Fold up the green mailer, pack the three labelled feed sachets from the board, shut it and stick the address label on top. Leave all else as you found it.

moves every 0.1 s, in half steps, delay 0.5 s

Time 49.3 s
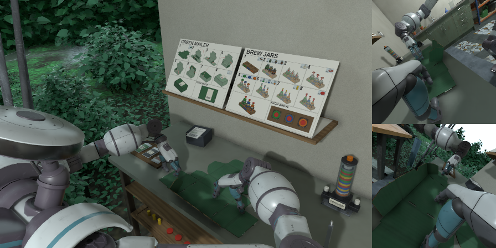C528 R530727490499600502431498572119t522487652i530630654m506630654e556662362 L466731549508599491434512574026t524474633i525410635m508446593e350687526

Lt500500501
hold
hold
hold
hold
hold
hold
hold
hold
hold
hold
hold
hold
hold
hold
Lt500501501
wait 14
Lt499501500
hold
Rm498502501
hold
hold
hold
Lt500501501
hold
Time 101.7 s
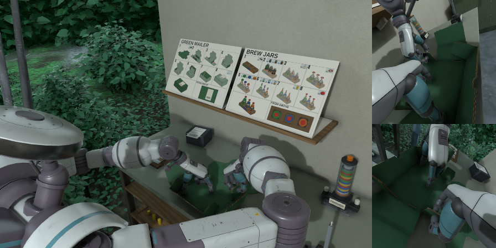C528 R542724503517597481436526572000t525545633i529565635m508554585e553649386 L498727511500600500400500507068t521502654i521382654m508446591e361688525

hold
hold
hold
R498500496498498499500
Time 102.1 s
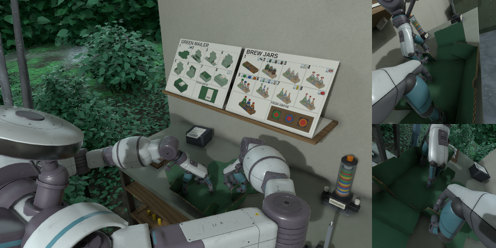C528 R542724503517597481436526572000t525545633i529566635m509554580e553649386 L498727511500600500400500507068t521502654i521382654m508446591e361688525

R489492488501498496500
R481488482505498494500
R477488478505498494500
R475490477505498494500
R471494476505496494500
R471498476505496494500e508490468
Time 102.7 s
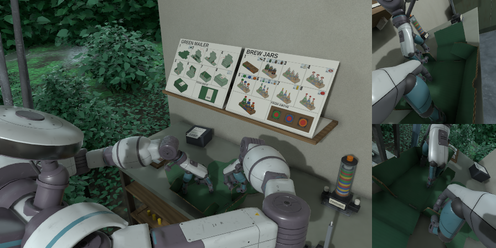C528 R541723502518597481436526572000t525545633i529566635m508556578e553649386 L498727511500600500400500507068t521502654i521382654m508446591e361688525

R471504476504496495500e507488472
R471508476504498495500
R472512477504498493500
R472518477504496493500
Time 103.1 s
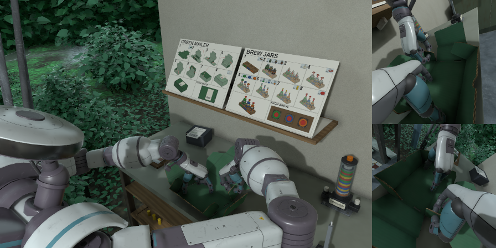C528 R537720498523596486436526573000t523545633i529566636m508556578e555647378 L498727511500600500400500507068t521503654i521382655m508446591e361688525

R474522478505496494500
R475526480504498495500
R478530482503498497500
R483526489
